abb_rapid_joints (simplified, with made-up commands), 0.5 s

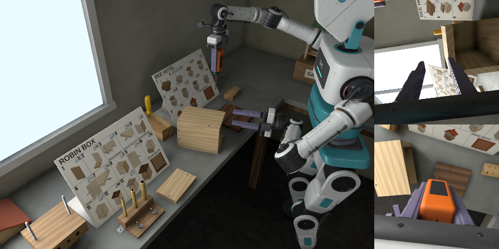R joints 108 16 -92 54 -77 103 61, 575 -139 329, -1 0 -100, -37 -93 0, 42. L joints 56 31 -112 125 134 98 12, 468 64 187, 99 -13 0, 0 0 -100, 50. Torso joints 399. Base. Camera 496 1177 985, 14 -78 -61, -99 -16 -1
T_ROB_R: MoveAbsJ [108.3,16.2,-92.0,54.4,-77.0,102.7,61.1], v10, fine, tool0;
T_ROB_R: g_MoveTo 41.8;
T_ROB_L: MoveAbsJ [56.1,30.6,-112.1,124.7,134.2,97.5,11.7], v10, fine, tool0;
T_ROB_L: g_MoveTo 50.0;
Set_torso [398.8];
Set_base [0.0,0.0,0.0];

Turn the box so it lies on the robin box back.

T_ROB_R: MoveAbsJ [108.3,15.6,-92.1,53.7,-77.1,102.9,61.0], v20, fine, tool0;
T_ROB_R: g_MoveTo 32.0;
T_ROB_L: MoveAbsJ [56.1,30.9,-112.2,124.9,134.1,97.4,11.8], v20, fine, tool0;
Set_base [0.0,0.1,-0.9];
